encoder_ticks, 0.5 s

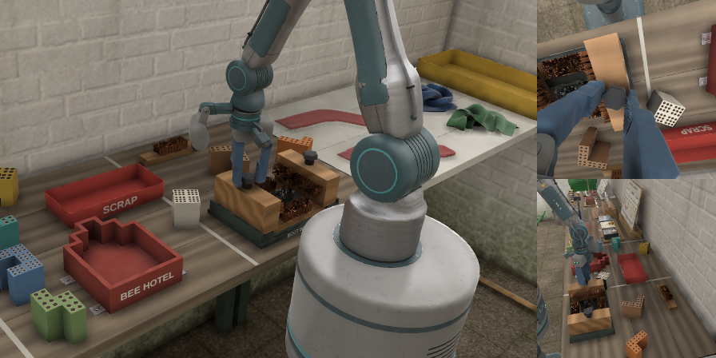R joints -7 19 135 0 25 34, 396 45 132, 0 0 -100, 44 90 0, 35. Torso joints 247. Base. Camera -560 900 843, 62 -62 -48, -66 -75 11
1967,2266,3590,2044,2337,2430,35,247,0,0,2048

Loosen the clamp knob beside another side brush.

1971,2246,3626,2050,2324,1634,25,247,0,0,2048
